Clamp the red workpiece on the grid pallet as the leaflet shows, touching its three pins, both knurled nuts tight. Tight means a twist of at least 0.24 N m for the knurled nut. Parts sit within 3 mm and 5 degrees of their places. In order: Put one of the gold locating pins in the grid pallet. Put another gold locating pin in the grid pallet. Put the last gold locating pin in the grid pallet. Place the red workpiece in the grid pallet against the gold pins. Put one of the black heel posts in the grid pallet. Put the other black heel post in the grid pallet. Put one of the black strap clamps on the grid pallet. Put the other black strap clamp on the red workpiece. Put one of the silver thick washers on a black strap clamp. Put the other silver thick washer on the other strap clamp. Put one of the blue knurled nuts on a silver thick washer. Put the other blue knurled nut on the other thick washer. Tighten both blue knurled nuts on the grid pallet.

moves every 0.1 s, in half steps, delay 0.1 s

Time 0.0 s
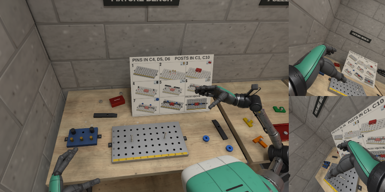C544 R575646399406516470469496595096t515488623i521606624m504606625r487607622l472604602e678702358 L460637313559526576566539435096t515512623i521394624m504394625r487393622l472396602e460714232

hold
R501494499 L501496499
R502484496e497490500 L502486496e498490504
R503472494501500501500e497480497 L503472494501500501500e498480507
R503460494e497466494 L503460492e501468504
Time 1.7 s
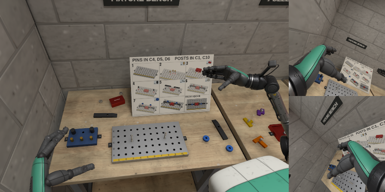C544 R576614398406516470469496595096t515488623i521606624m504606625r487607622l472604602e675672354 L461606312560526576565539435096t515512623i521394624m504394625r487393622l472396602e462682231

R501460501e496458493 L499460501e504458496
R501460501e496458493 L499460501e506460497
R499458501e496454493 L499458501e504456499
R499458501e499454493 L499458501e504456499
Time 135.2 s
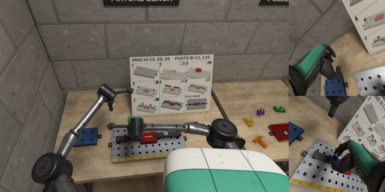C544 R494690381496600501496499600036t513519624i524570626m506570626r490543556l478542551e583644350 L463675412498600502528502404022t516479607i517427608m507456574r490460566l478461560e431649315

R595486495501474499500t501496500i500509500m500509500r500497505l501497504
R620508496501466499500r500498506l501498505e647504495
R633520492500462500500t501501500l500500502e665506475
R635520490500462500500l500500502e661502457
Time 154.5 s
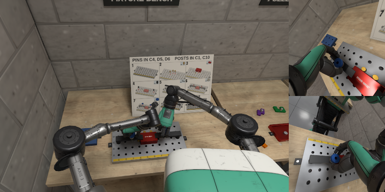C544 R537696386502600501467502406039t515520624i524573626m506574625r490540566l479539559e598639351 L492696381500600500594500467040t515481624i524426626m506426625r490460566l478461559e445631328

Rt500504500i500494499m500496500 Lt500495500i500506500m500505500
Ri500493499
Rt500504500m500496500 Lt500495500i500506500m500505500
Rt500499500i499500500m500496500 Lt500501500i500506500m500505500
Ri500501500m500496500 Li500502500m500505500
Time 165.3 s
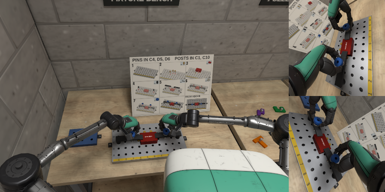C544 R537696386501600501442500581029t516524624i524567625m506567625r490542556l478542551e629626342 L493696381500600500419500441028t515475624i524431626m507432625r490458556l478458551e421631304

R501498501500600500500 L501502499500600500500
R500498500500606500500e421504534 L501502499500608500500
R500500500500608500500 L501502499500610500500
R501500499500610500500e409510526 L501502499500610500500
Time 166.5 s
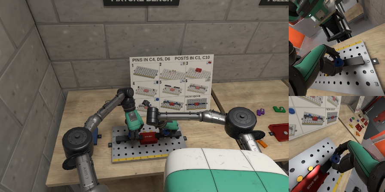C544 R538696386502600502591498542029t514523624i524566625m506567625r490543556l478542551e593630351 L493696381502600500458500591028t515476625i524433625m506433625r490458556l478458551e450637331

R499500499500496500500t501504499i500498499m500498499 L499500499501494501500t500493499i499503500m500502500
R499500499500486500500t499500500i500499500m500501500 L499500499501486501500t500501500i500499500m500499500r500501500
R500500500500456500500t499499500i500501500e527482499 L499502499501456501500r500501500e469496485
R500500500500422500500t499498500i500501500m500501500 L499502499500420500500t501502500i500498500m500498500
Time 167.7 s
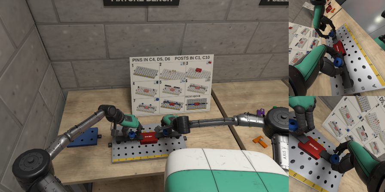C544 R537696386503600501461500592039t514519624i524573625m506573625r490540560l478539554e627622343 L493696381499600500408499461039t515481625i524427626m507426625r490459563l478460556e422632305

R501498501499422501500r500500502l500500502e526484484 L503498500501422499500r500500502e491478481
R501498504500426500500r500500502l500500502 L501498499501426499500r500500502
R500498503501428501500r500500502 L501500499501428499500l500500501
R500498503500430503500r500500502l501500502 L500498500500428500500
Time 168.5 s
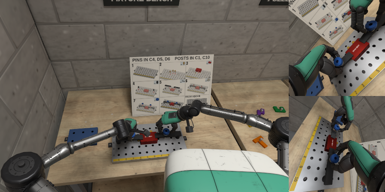C544 R537696386502600502400502504039t514520624i524573625m507574625r490541566l479539559e629636343 L493696380501600500497500400039t515481625i524427626m507426625r490459565l478460559e424629308

R497502497499398499500 L500500500499396501500e562494574
R497502497499394499500 L500500500499394501500
R497500497499392499500 L500498500499394501500
R497502497497392497500e388498524 L500502497499392501500e575516561
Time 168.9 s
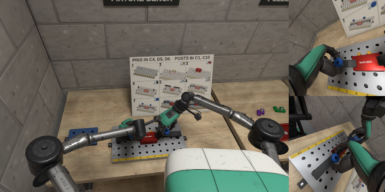C544 R537696386501600502424502435039t514520624i524573625m507574625r490541566l479539560e611641349 L492696381501600501565500424039t515481625i524427626m507426625r490459566l479461560e437630322

R497502497500408497500 L501500499497408503500
R499500499500448497500 L501500499497448503500
R500498500
Re490490501
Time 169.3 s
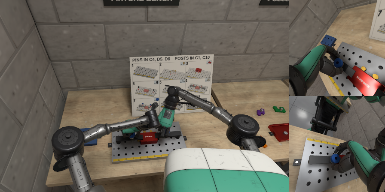C544 R537696386501600501467501406039t514520624i524573625m507574625r490541566l479539560e598640351 L492696381500600501594500467039t515481625i524427626m507426625r490459566l479461560e445632328

hold
hold
hold
hold
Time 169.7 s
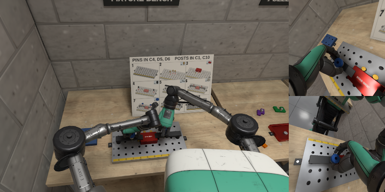C544 R537696386501600501467501406039t514520624i524573625m507574625r490541566l479539560e597639351 L492696381500600500594500467039t515481625i524427626m507426625r490459566l479461560e445631328

Rt501502500i500498500m500498500 Lt500497500i499503500m500502500
Rt501505500i500495500m500495500 Lt500493500i499506500m500505500
Ri500495500m500495500 Li500506500
Rt500505500i500495500m500495500 Lt499499499i500506499m500505500
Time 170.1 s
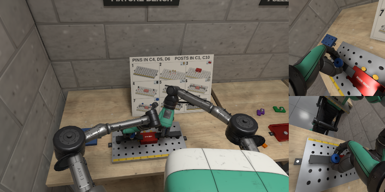C544 R537696386502600501467501406034t515522624i524570625m507571625r490541566l479539560e597639351 L493696381500600500594500467033t516478625i523430626m507429625r490459566l479461560e445631328

Rt500499500i500495500m500495500 Li500502499m500505500
Ri500499500m500495500 Lm500505500
Rt500505499i499497499m500498499 Lt500493499i500502499m500501499
Rt501512498i499496499m500497499r500500498l500500498 Lt501487498i499505499m500502498r500500498l500499498
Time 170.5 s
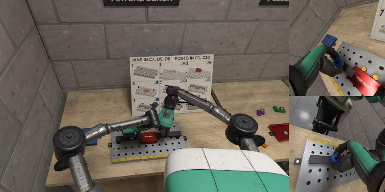C544 R537696386502600501467501406032t515521625i524568626m507567626r490541566l479539560e597639351 L492696381500600500594500467032t515479624i524432625m507433626r490459566l479461560e445631328

R501500501500502500500t501518496i499493498m499495497r500500497l501500497 L501500499500502500500t501486497r500500497l501500497
R501498501500536500500t501516496 L500500500500534500500t501488498i499506499m499504499
R501498501503578500500i499492498m499493497r500500497l501501497 L500498500500578500500r500500497l501500497
R501498501501602501500t502514497i499491498r500500497e609496481 L500498500500602500500r500500497e430482445
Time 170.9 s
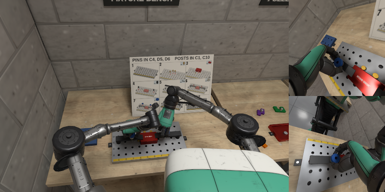C544 R537696386502600501451502413029t514525624i524568625m506568625r490541563l479539557e605640351 L493696381500600500588500452029t515477624i523432625m506433625r490459563l479461557e441630325

R501496501501608501500l501500498 L501498499501608499500t501487497i500507498m500505498l500500498
R503496503501610504500r500500497l500500498 L501498499501610499500t501485497i499508498r500500497l500500498e431492428
R503494503503610503500 L500498497501610499500i499509498m500506498l500500498
R503494503503600503500i498491498r500501497l500500498e569460468 L500498497501600499500r500499497l500499498
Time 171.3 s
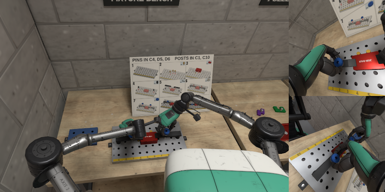C544 R537697386503600501404503472028t515525624i525569626m506568625r490540560l479540554e626636344 L493696381500600499528499404029t516476624i524432625m506433625r490460560l479461554e426628311

R501494501501588504500e542446477 L501498499501590499500t500486497l500499498e463502450
R501494501501580504500m500493498r500501498l500501498 L501500499501582499500
R501494501503576503500 L501498499501576499500r499499498l500499499e486484477
R500494500501572501500e496446496 L500498497500572500500
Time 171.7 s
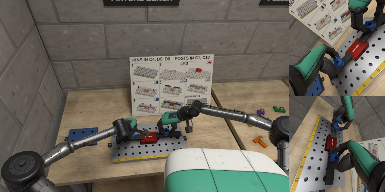C544 R537697386502600501406502535028t516524624i524568626m506567625r490541558l479540552e632625341 L493696381500600500465500406029t515475624i524431626m506432625r491459557l479460552e421628303

R499494499499570501500r499501499l500501499 L500498497500570500500e497500494
R499494499500572500500 L500500500500572500500
R500498497501576501500e473492512 L499500499501576499500
R499498499501582501500 L500498500500582500500e511544523
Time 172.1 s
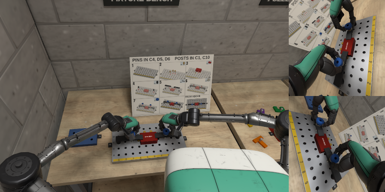C544 R538697386502600501436501577028t515524624i524568626m506567625r490542556l478542551e628619342 L493696381499600500423500436029t515475624i524431626m506432625r490458556l478459551e421629304

R499498499500594500500 L500500500500592500500
R499498499500604500500e426500532 L500500497500604500500
R499498499500610500500 L500500497500608500500
R499498499500610500500e405508528 L501500499500610500500
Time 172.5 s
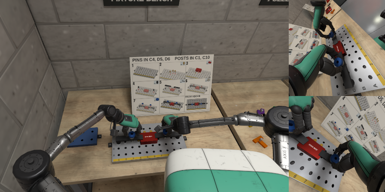C544 R538696386501600501500499600028t514523624i524567626m506567625r490542556l478542551e615620347 L493696381500600501400500500029t515475624i524431626m506432625r490458556l478459551e429637314

R499500499500610500500 L501500499500610500500
R499500499500610500500e409524518 L501500499500610503500e582502568
R499500499497610500500 L501500499500608503500e585490563
R499500499497598500500 L501498499500596503500
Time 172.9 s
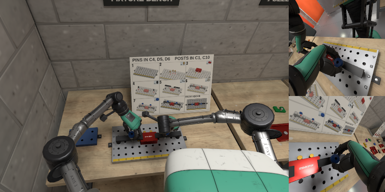C544 R538696386501600502571498571028t512523624i524567625m506567625r490542556l478542551e597624351 L493696381501600501430500571029t515476625i524432625m506433625r490458556l478459551e445638328

R499500499499558499500t505516496i499493498r500501499 L501498499500556503500
R499500499499520499500 L500498500500520503500
L499498499
Lt499485496i499508498m500504498r500499499l500499499
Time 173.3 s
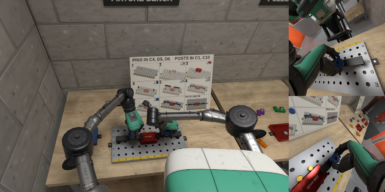C544 R538696386502600502591498542028t512524624i524567625m506567625r490543556l478542551e592627351 L493696381501600500458500591029t516477625i524433625m506434625r490458556l478459551e450637331

Rt504510498i499495499m500496499 L500498500501498501500t499491498i500504499m500502499r500499500
R499500499497492500500t501502500i500499500m500499500 L500498500501490501500t500498500i500501500m500501500r500499500l500500501
R499500499499474501500t500499500i500501500m500501500 L500498500500474500500t501501500i500499500m500499500r500501500l500501501
R499500499499438501500t500499500i500501500m500502500e541478497 L499500499500438500500t501501500i500498500m500499500e454498472
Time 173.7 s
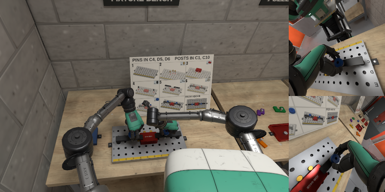C544 R538696386502600502589498546030t512523624i524568626m506567625r490543556l478542551e593627351 L493696381501600501454500589030t515478625i524432626m506433625r490457556l478458551e449638330

R499500499499408499500t500498500i500502500m500502500 L497500500500408500500t501501500i500497500m500498500
R500498497500396497500t500498500i500503500m500502500e577470488 L496500498500396500500t501502500i500497500m500497500e419496442
R500498497499394499500t499496500i500504500m500504500 L497500500501392499500t500503500i500496500m500495500r500501502l501500501
R501498499499392499500m500503500e591484477 L497498500501392499500t500502500r500501504l501502503e424490426
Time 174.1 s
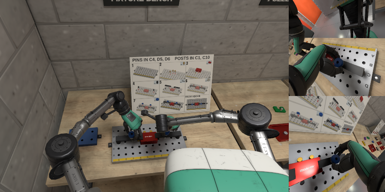C544 R537696386501600502544498590035t513520624i524570626m506570625r490543556l478542551e608621349 L493696380499600500410499544035t516480625i524429626m506430625r490458556l478459552e434637319

R503498500499394499500t501499500i500503500m500503500r500498504l500499504 L499498501501392499500t499500500r500501507l501502506
R503500497500396500500t502501500r500499504l500499503e584494469 L500498500501394499500l500500504e463492458
R503500497500400500500m501501500r500498507l501498506 L500498497503400497500r500501504l500500502e460476444
R503498500500410500500t502501500r500500504l500499503 L499496499504410496500r500500502l500500502
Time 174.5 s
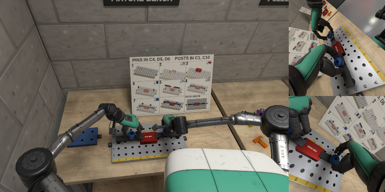C544 R537696386502600501469499595040t513519624i524574626m506574626r490542559l478541554e624619343 L493696381499600499405498469039t515481625i524426626m506427625r490460563l478460557e423633306

R501498501500418500500t501501500r500500504l500500503e533488480 L499496499503418497500r500500502l501501503
R501502501497424500500r500500502l500500502 L501500499500424497500r500500502
R501500504499430501500r500500502 L501500499500428500500r500500502
R501500504499432501500 L501500499500430500500
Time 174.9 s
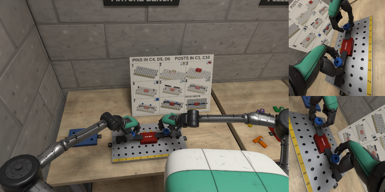C544 R537696386503600501421501562040t514519624i524574626m507574626r490541564l478540558e629618341 L493696380500600500439500421039t515481625i524426626m506427625r490460565l479461559e420629302

R500500503500430500500r500500501l501500501e517566503 L503500500500430500500
R501500501500424500500r500499501e508596509 L501498501500424500500
R504504502497420500500e490598513 L500498503500416500500
R503504500497410500500r500499501 L500500500500408500500
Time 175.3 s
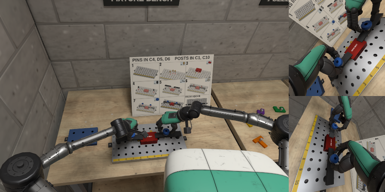C544 R537696386502600502401502513039t514520624i524574626m507574626r490541565l479540559e630634342 L493696380500600500487500401039t515481625i524426626m506427625r490460566l479461560e423629306

R499502499499400499500l500499501 L500500500500400500500
R496502498499394499500 L500502500499394501500e562502574
R497502497499392499500 L500502500499392501500
R499502499500392497500e392502529 L500500500499392501500e576508568
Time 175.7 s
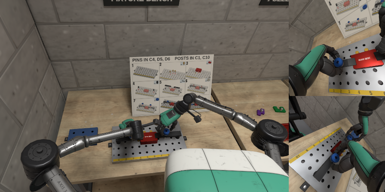C544 R537696386501600501417502444039t514520624i524574626m507574626r490540566l478539560e614641349 L493696381501600501557500418039t515481625i524426626m506427625r490460566l479461560e435630320

R497502497500394497500e385488522 L499500499496394501500
R497498497500424497500 L500500497496424501500
R499496499500466497500 L502500496499466501500
L502500496499492501500
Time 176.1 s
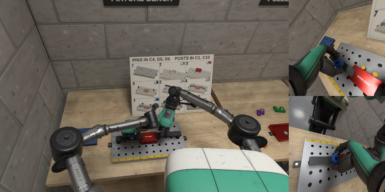C544 R537696386501600501466501406039t514520624i524574626m507574626r490540566l478539560e598640351 L492696381501600501594499466039t515481625i524426626m506427625r490460566l479461560e445632328

hold
R500500500501500499500
hold
hold
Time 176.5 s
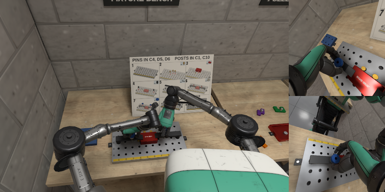C544 R537696386502600501467502406039t514520624i524574626m507574626r490540566l478539560e598640351 L493696381500600500594500467039t515481625i524426626m506427625r490460566l479461560e445632328

R500500500
hold
hold
Rt501504500i500495500m500496500 Lt500494500i500505500m500504500
Rt501505500i500494500m500494500 Li500506500m500505500
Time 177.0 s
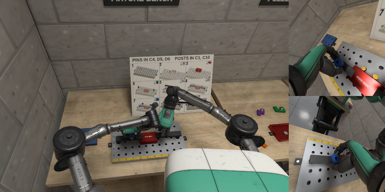C544 R537696386502600501467502406038t515520624i524573626m507573626r490540566l478539560e598640351 L493696381500600500594500467037t515480625i524427626m506427625r490460566l479461560e445632328

Rt500505500i500494500 Lt500493500i500506500
Rt500501500i500494500m500494500 Lt500499499i500506500m500505500
Ri500498500m500499500 Li500501500m500505500
Rt501507499i500496499m500497499r500500499l501501499 Lt500492498i499503499m500502499
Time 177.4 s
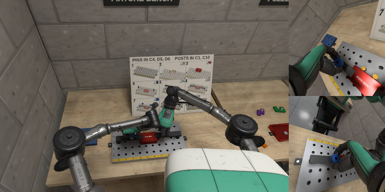C544 R537696386502600501467502406031t515522625i524568626m507568626r490540566l478539560e598640351 L492696381500600500594500467031t515478625i524432626m506432626r490460566l479461560e445632328

Rt501513497i499494498m499495498r500500497l501500497 Lt501486497i499505498m500503498r500500497l500500498
R500500500t501516496i499492497m499494497 Lt501484497i499506498m500503498l501500497
R500500500500512500500r500500497l501500497 L500498500500512500500t501487498r500500497
R500500500501552501500t501515497i499491498m500492498r500500497l501500497e557498496 L499498501500552500500r500500497l501499497
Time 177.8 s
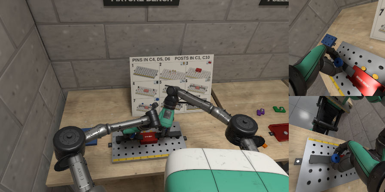C544 R537697386502600501464502407028t515524624i524568625m506567625r490540563l479539557e598640351 L493696381500600500593500464029t515476624i524432625m506432625r490460563l479461557e445632328

R501498501501590501500m500493498 L499498501500590500500r500500497
R503496503501606501500r500500497l500500498 L500498500501606499500t501486497m500504499l500500498
R503498503501610501500t502514497r500501497l500500498e607490470 L500498500501608499500t501485496i499507498m500505498r500500497l500500498e427490432
R503496503501610501500 L500498500503610500500t501484496i499508498m500506498l500500498
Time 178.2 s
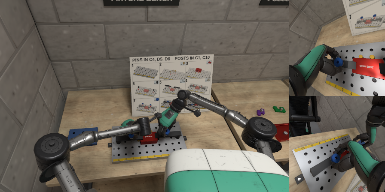C544 R537697386503600502412503452028t514525624i525568626m506568625r490540560l479539554e619639347 L493696381501600499549499413029t515476625i524432625m506432625r490460560l479461554e432629317

R503496503501606504500r500501497l500501498e579468466 L501498499503608500500r500499497l500499498
R503496503501596504500e554454473 L501498499503596500500l500499498
R503494503501586504500 L500498500501586499500
R501494501503578503500r500501499l500501499e519446485 L501498499501580499500r500499499l500499499e480490467
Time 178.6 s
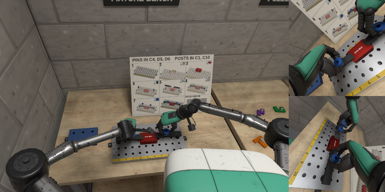C544 R537697386502600500402502521028t515525624i525568626m506568625r490541557l479540552e631631342 L493697381499600500480500402028t515475624i524431625m506432625r490459557l479459552e422629305

R501496501503574503500 L501498499501576499500
R501496501501572501500e500478497 L500498500500574500500
R501496499500574500500i498490497r499501499l500501499 L500498500500574500500r499499499l500499499
R500496500500576500500 L500498500501574499500
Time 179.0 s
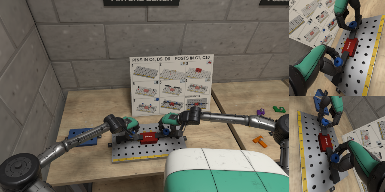C544 R537697386502600501426501568028t515525624i525568626m506567625r490542556l478541551e631626341 L493697381499600500432499426028t515475624i524431625m506431625r490459557l478459551e421628303

R500496500501578501500 L500498500501576499500e508532517
R500496500501588501500 L500500500500586500500
R500498500501600501500 L501500499500600500500
R500498500501606501500e419506534 L501500499500608500500
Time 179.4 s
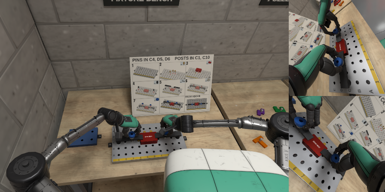C544 R538697386501600501481500598028t515524625i525568625m506567625r490542556l478542551e623627345 L493696381500600501402500480028t515475624i524431625m506431625r490458556l478458551e425635309

R500498500501608501500 L501500499500610500500
R500498500500610500500e405516528 L501500499500610500500
R501500499499610501500 L503500497499608501500
R501500499500610500500t503516496i498492498r500501500e408508514 L503498497500608503500e585496566
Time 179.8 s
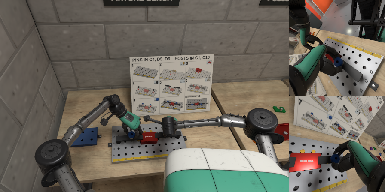C544 R538697386501600501556499583028t514523625i524567625m506566625r490542556l478542551e605630351 L493696381501600501417501555028t514475624i524432625m506432625r490458556l478458551e438639323

R501500499499608499500e409494506 L503498497500608503500
R500500497499578499500 L501498499500578503500
R500500497500536500500 L501498499500536503500
Re492496500
